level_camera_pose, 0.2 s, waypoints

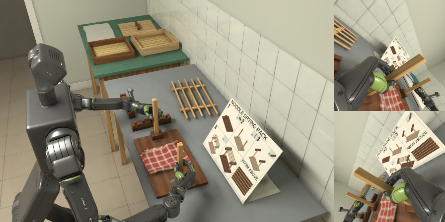R 28 1010 1002, -29 1 96, 96 4 29, 17, tips 16 29 125, 24 61 126, 6 62 125, -10 42 59, -22 41 54. L -93 1014 1354, 32 1 -95, -95 0 -32, 17, tips 17 -29 124, 24 -62 126, 6 -62 125, -10 -42 59, -21 -41 54. Base. Camera 1166, -2 59 81, 100 3 0
R507753501471501596596504529017t500500500i500500500m500500500r500500500l500500500 L477753588532501405405500468017t500500500i500500500m500500500r500500500l500500500 B500500500

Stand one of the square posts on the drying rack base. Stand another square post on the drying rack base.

R507754501471501596596504529001t502539481i496478490m499483491r500501498l500501498 L477755588532501405405500468001t503462482i497519492m499519490r500499498l500500499
